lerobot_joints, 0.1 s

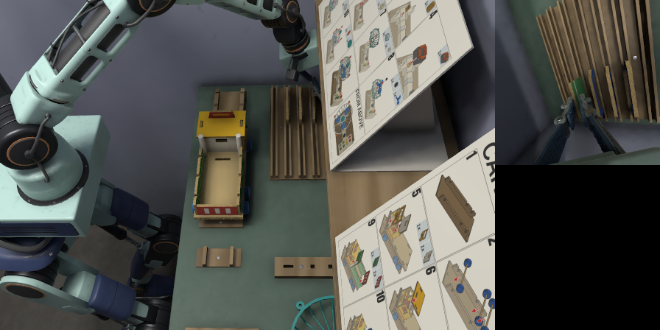R joints -29 50 8 83 -37 32 -27, 619 325 69, 40 0 -92, -92 0 -40, 11. Torso joints 344. Base. Camera 515 -562 1024, -8 57 -82, 100 3 -7
{"j1.pos": -28.9, "j2.pos": 50.1, "j3.pos": 8.0, "j4.pos": 83.3, "j5.pos": -37.4, "j6.pos": 31.7, "j7.pos": -27.1, "grip.pos": 8, "t1.pos": 344.2, "forward.pos": 0.0, "left.pos": 0.0, "turn_left.pos": 0.0}

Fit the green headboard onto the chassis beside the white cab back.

{"j1.pos": -29.3, "j2.pos": 49.5, "j3.pos": 7.6, "j4.pos": 84.0, "j5.pos": -37.7, "j6.pos": 31.2, "j7.pos": -26.5, "grip.pos": 5, "t1.pos": 344.2, "forward.pos": -0.1, "left.pos": -0.2, "turn_left.pos": 0.0}
